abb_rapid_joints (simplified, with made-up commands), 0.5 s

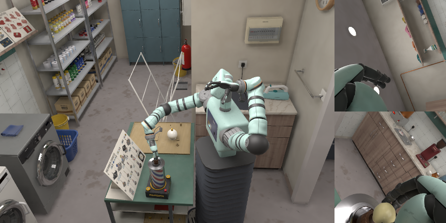R joints 67 28 -51 89 112 -87 -2, 440 33 1181, 0 -1 -100, -3 100 -1, 24, tips 12 21 104, 20 58 105, 5 57 105. L joints 159 93 -54 125 138 -133 52, 155 257 1711, 81 54 -21, -58 69 -44, 81, tips 13 10 103, 18 -89 104, 3 -90 105. Torso joints 444. Base. Camera 511 1226 2340, -11 -81 -57, -98 18 -6
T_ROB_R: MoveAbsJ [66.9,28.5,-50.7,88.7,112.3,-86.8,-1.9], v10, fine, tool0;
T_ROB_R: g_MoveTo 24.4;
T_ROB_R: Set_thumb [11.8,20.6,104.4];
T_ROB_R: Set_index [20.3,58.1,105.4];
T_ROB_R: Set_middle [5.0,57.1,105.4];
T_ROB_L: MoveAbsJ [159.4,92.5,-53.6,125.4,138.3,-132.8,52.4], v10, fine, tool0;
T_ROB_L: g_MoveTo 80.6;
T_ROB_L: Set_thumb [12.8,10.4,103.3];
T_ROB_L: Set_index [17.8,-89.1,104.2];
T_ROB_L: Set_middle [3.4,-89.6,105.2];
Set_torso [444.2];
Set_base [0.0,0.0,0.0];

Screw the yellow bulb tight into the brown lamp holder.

T_ROB_R: MoveAbsJ [71.1,31.7,-61.5,107.7,77.5,-93.1,81.9], v200, fine, tool0;
T_ROB_R: g_MoveTo 9.2;
T_ROB_R: Set_thumb [14.3,33.8,101.5];
T_ROB_R: Set_index [19.3,51.4,104.1];
T_ROB_R: Set_middle [4.9,50.3,103.3];
T_ROB_L: MoveAbsJ [159.3,92.6,-53.6,125.4,138.1,-132.7,52.3], v10, fine, tool0;
T_ROB_L: Set_thumb [12.7,10.3,103.3];
T_ROB_L: Set_index [17.8,-89.0,104.3];
Set_base [0.0,-0.1,0.0];
